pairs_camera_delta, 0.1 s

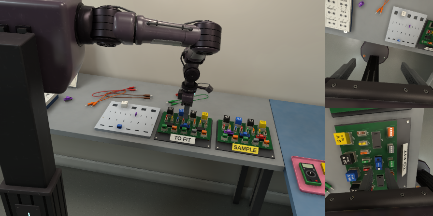R 108 27 1390, -6 85 52, -18 50 -84, 29. L -332 -266 1177, -6 85 52, 100 8 -1, 110. Base. Camera 824, 6 -85 -52

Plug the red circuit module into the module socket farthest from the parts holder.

R: position x=+0 y=+0 z=-2 rotation rx=+0.1 ry=+0.0 rz=+0.0 | L: position x=+1 y=+1 z=-2 | base forward=+8 left=+3 turn_left=+0.2
